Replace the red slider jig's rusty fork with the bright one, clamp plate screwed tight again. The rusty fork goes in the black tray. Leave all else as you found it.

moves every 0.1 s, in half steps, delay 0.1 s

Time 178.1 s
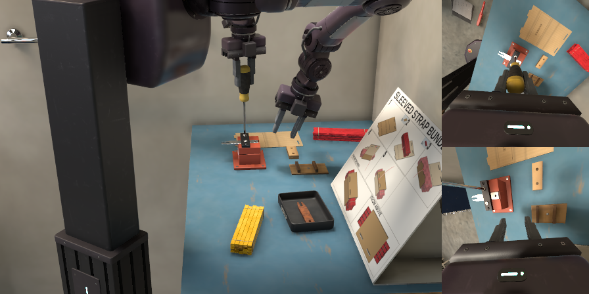C524 R541651615468593520595532501040e579544541 L516622636500600500595500531029e453508637

hold
hold
hold
L496494500500494500500
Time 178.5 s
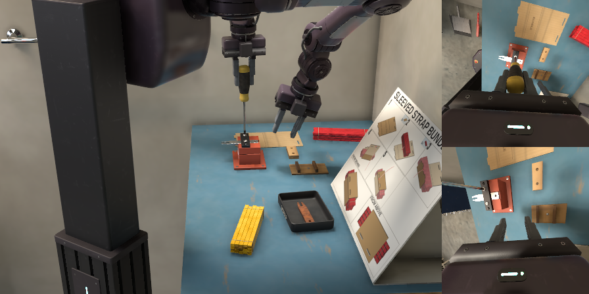C524 R541651615468593520595532501040e579544541 L516622636501600500599500514029e453507637

L496488500500482500500
L497488499500452500500
L498492497500424500500
L496496498500402500500
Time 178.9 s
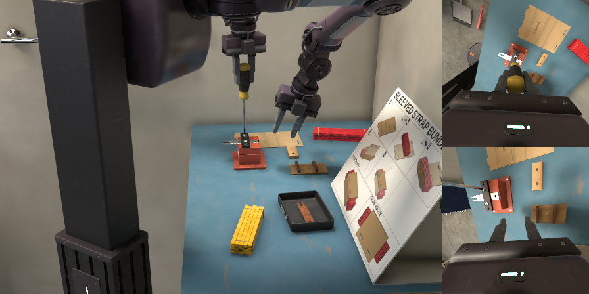C524 R541651615468593520595532501040e579544541 L516620636500600500592500540029e451508638

L497498499500390500500
L497500499500386500500
L497500499500384500500
L497498499500384500500
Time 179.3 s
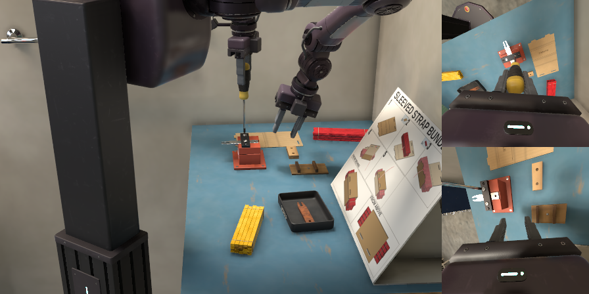C524 R541651615468593520595532501040e579544541 L516620636500600500531500595029e449515643

L496498500500384500500
L495498499500384500500
L496498498502384499500e498528508
L497498499502384499500
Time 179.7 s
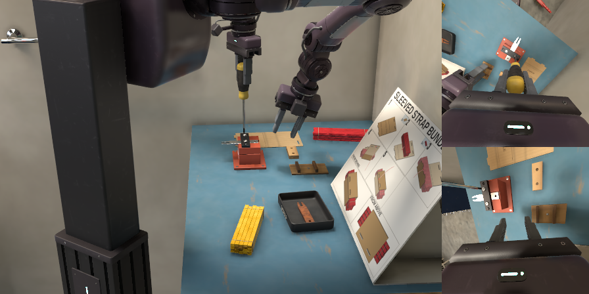C524 R541651615468593520595532501040e579544541 L515620636500600500445500584029e447523647

L497498499500384500500e503508501
L497500499498384501500e505496497
L497498499500384500500e502500499
L495498499500384500500e502500499
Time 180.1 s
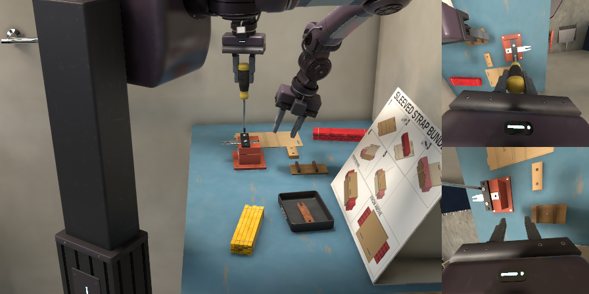C524 R541651615468593520595532501040e579544541 L516620636500600500400500509029e447525647

L496498498500384500500e504506500
L496498498500384500500e506504499
L496500498500384500500e502500499
L497498499500384500500e503500498
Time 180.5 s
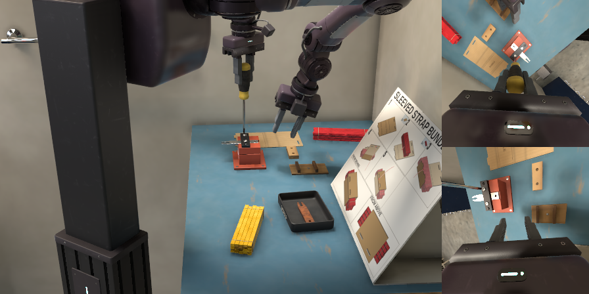C524 R541651615468593520595532501040e579544541 L515620636500600500431500428029e447525647

L497498499500386500500e503500498
L497498499500390500500e502500499
L496498498500402500500e498502501
L495498499500442500500
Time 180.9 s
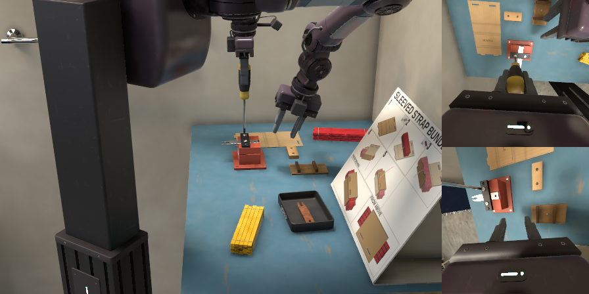C524 R541651615468593520595532501040e579544541 L516620636500600500509500400029e447525647

L495498499500480500500
L497498499
hold
hold
L499502498
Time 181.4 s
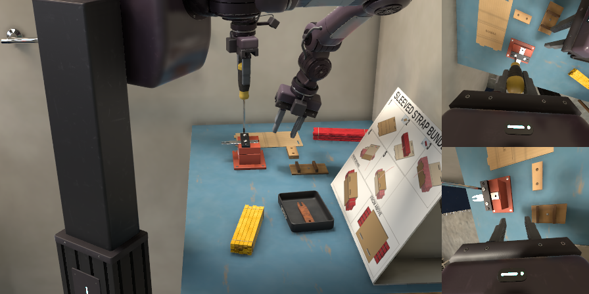C524 R541651615468593520595532501040e579544541 L515620636499600500526500403029e447525647

L501504497
L499508498
L497510499499506498500
L496506498499544498500
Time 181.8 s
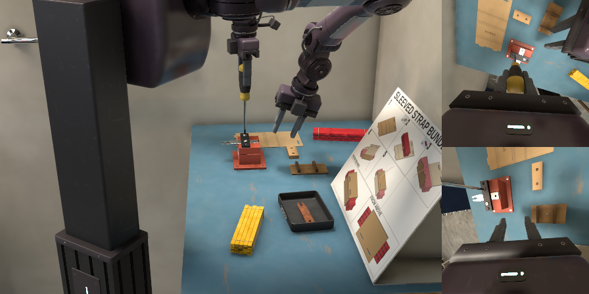C524 R541651615468593520595532501040e579544541 L516622636499600500526500403029e448526647

L496504498500584500500e510476489
L498504497500606500500
L498504497500614500500
L497504499500616500500e511470484
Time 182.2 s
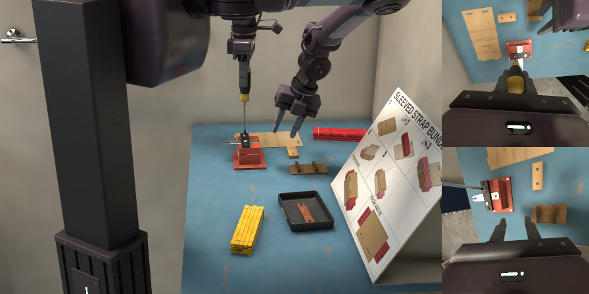C524 R541651615468593520595532501040e579544541 L516622636500600500472500404029e449522645

L497504499500618500500
L496504498500618500500
L496504498501618497500e514472480
L496504500499618498500
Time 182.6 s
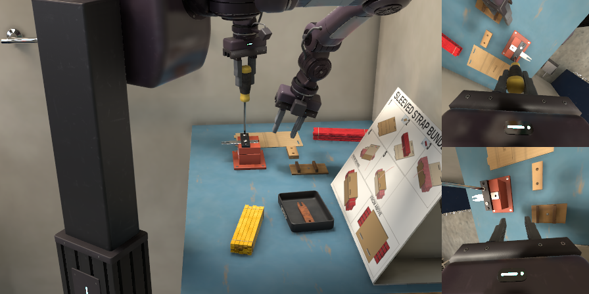C524 R541651615468593520595532501040e579544541 L516622636499600500408499461029e451515642

L497504499500618500500
L497504499502618499500
L496504498502618499500e509490488
L497504499501618497500e504504500
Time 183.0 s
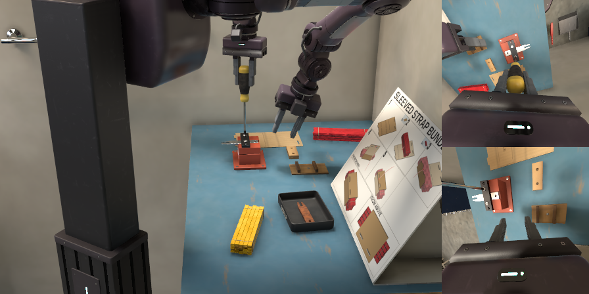C524 R541651615468593520595532501040e579544541 L516622636499600500412499548029e453508637

L497504499499618498500e504508502
L497504499499618498500e503506501
L497504499501618497500e501506502
L497504499501618497500e503504501
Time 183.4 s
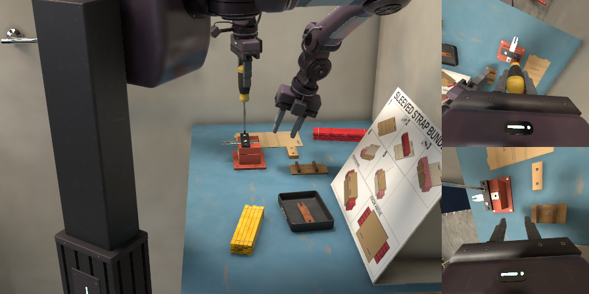C524 R541651615468593520595532501040e579544541 L516622636499600500483500599029e454508636

L497504499499618498500e504504500
L499504498499618498500e504508502
L499504498499616498500e502508503
L497504499499612498500e497520514
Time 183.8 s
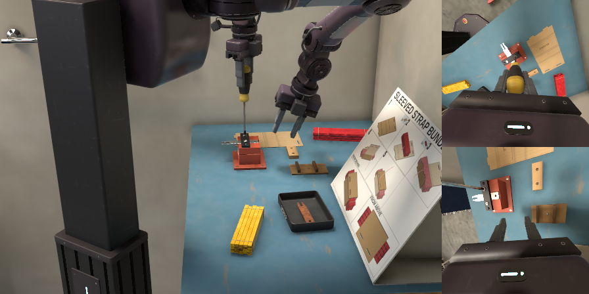C524 R541651615468593520595532501040e579544541 L516622636499600500567500575029e454507636

L497504499499600498500e494524517
L497504499499560498500
hold
hold
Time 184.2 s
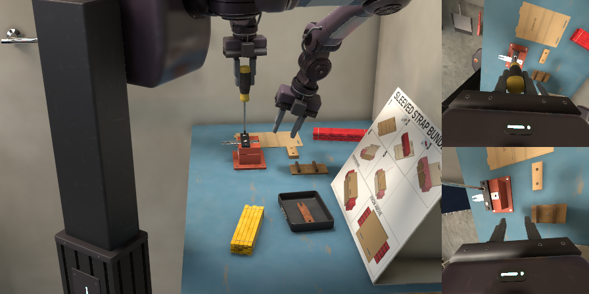C524 R541651615468593520595532501040e579544541 L516622636499600500599501516029e453509638

hold
L496496498499494498500
L496488498499482498500
L497488499499454498500
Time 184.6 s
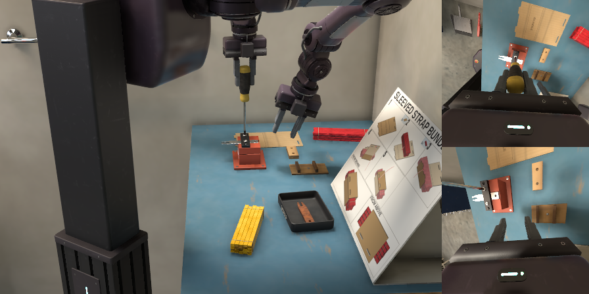C524 R541651615468593520595532501040e579544541 L516622636500600500599500517029e453509638

L497494499500426500500
L496498498500404500500
L495498499500390500500
L496498500500386500500
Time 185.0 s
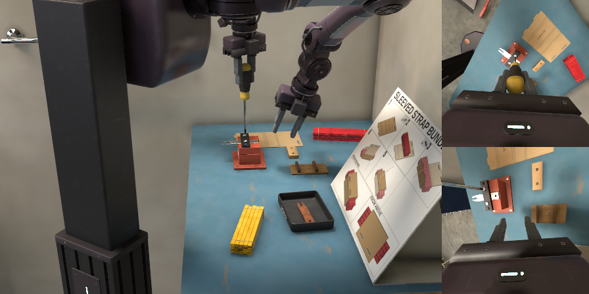C524 R541651615468593520595532501040e579544541 L516621636500600500577500564029e450513641

L497498499500384500500
L497498499500384500500
L496500498500384500500
L496500498500384500500
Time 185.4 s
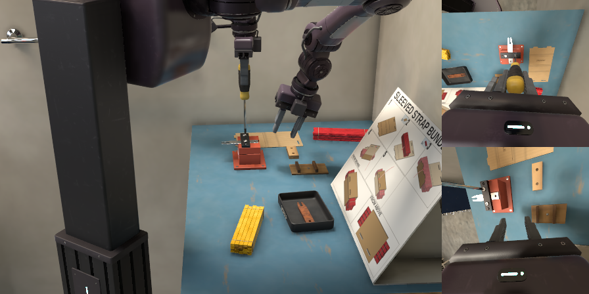C524 R541651615468593520595532501040e579544541 L516621636500600500498500600029e448520645

L497498499500384500500e503528505
L496498500500384500500e506508499
L495498499500384500500e505500497
L496498498500384500500e503500498
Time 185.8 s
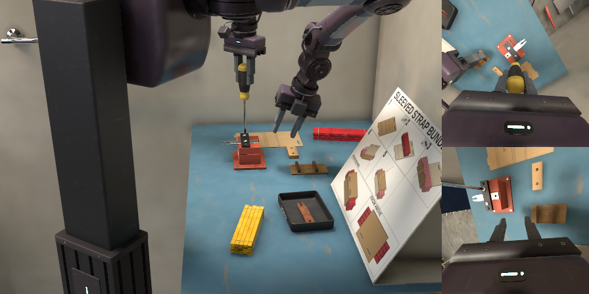C524 R541651615468593520595532501040e579544541 L516621636500600500421500561029e447525647

L496498498500384500500e503498498
L497498499500384500500e508506498
L497498499500384500500e505500497
L497500499500384500500e506506499
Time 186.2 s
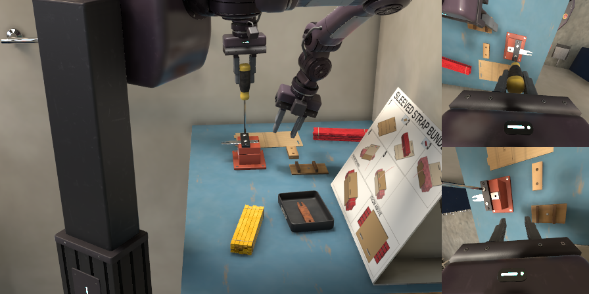C524 R541651615468593520595532501040e579544541 L516621636500600500403500476029e447525647

L496498498500384500500e506506499
L496498498500384500500e503500498
L497498499500386500500e503500498
L497498499500390500500e503500498
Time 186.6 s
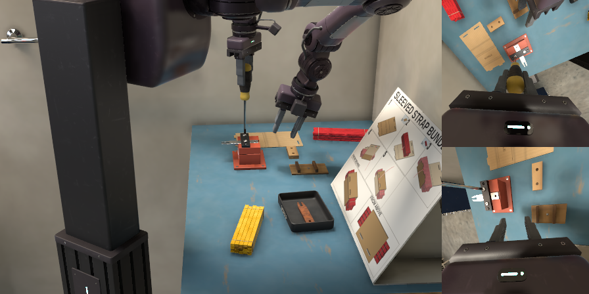C524 R541651615468593520595532501040e579544541 L516621636500600500458500409029e447525647

L496498498500402500500e500500500
L496498498499442498500
L496498500499480498500
L496498500500496500500
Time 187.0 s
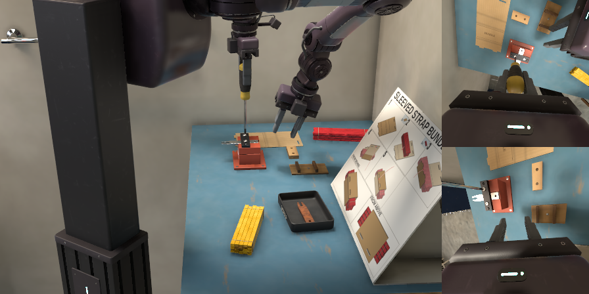C524 R541651615468593520595532501040e579544541 L516621635500600500524500403029e447525647

hold
hold
L497500499
L495502499
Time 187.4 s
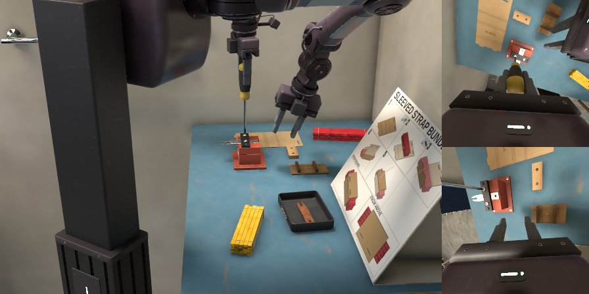C524 R541651615468593520595532501040e579544541 L516621636500600500526500403029e447526647

L493508500
L496510500500506500500
L497506499500544500500
L496504498500584500500e508478490
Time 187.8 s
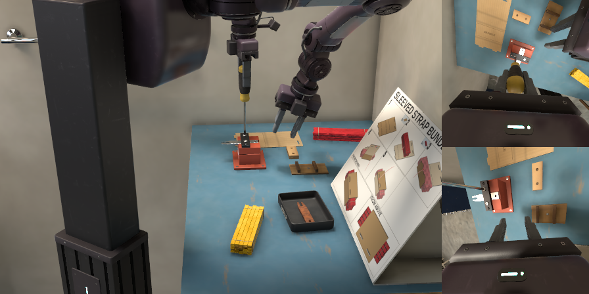C524 R541651615468593520595532501040e579544541 L516622636500600500519500402029e447526647

L496504498500604500500
L496504498500614500500
L496504498500616500500e514472485
L495504499500616500500
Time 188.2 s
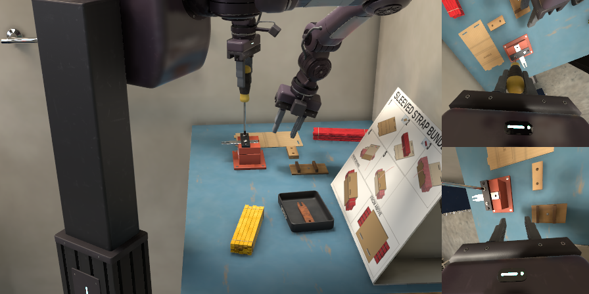C524 R541651615468593520595532501040e579544541 L516622636500600500442500418029e449521645

L495504499500618500500
L496504498500618500500e518468475
L496504498501616502500
L496504498503616501500
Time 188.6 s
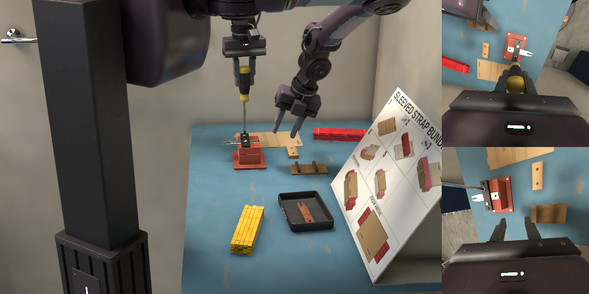C524 R541651615468593520595532501040e579544541 L516622636500600500400500494029e451513641

L495504499500618500500
L496504500500618500500e510492489
L496504500500616500500e505502497
L496504500500616500500e504506500
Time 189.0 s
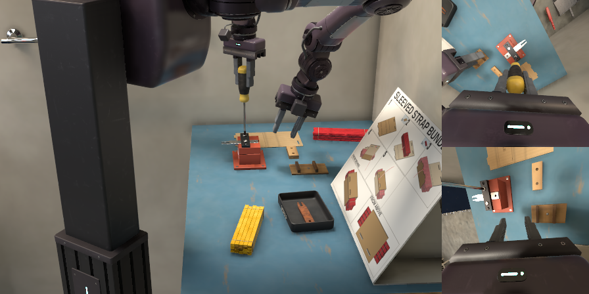C524 R541651615468593520595532501040e579544541 L516622636500600500434500575029e453508637

L496504500500618500500e504508502
L496504500502618499500e504504500
L497504499502616499500e506504499
L497504499500616500500e504506500
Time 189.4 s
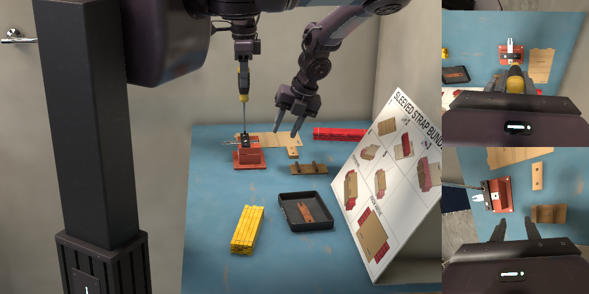C524 R541651615468593520595532501040e579544541 L516622636500600500517500598029e453507637

L497504499500616500500e504510502
L497504499500616500500e504508502
L497504499500610500500e497516511
L497504499500598500500e496526516
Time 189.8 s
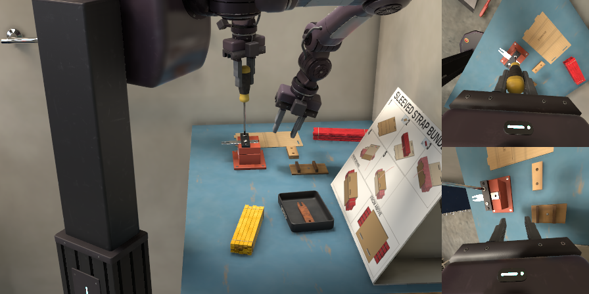C524 R541651615468593520595532501040e579544541 L516622636500600500587500549029e453508637

L496504500499560498500
L496504500499520498500
hold
hold
